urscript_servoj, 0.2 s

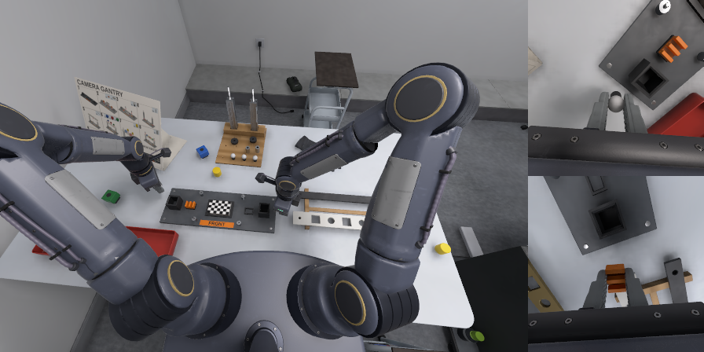R joints -12 44 14 124 -56 35 6, 337 -67 102, 0 0 -100, 94 -34 0, 23. L joints 27 34 1 103 -31 37 -63, 422 391 98, 0 0 -100, -86 -50 0, 19. Torso joints 537. Base. Head 0 58. Camera 42 1 786, 53 0 -85, 0 -100 0
servoj([-0.2013, 0.7715, 0.2515, 2.1627, -0.9822, 0.6124, 0.0978]) # right
rq_move(201) # right
servoj([0.4792, 0.5999, 0.0114, 1.7921, -0.5348, 0.6537, -1.0998]) # left
rq_move(210) # left
set_torso([0.537])
set_base([0.000, 0.000, 0.0000])
set_head([0.0019, 1.0110])

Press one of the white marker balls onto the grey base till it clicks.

servoj([-0.2785, 0.8623, 0.3127, 2.0453, -0.9422, 0.6818, 0.0489]) # right
rq_move(232) # right
servoj([0.4798, 0.6001, 0.0122, 1.7915, -0.5340, 0.6544, -1.1006]) # left
rq_move(234) # left
set_base([0.000, 0.000, 0.0001])
set_head([0.0024, 1.0088])
